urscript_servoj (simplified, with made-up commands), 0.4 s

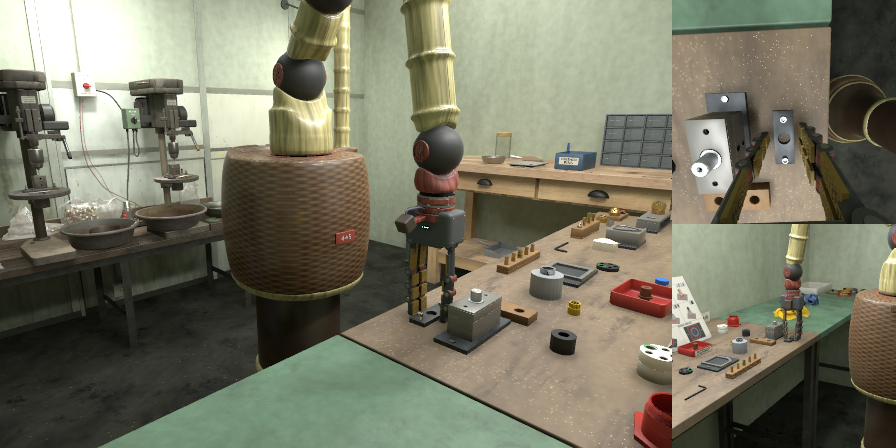R joints 8 39 22 108 0 10 -101, 509 -67 842, 1 0 -100, -100 -6 -1, 46. Torso joints 341. Base. Camera 963 -682 1174, -74 63 -23, 65 76 -1
servoj([0.1397, 0.6784, 0.3819, 1.8877, -0.0074, 0.1826, -1.7644])
rq_move(166)
set_torso([0.341])
set_base([0.000, 0.000, 0.0000])

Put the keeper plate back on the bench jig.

rq_move(213)
set_base([0.000, 0.000, -0.0001])
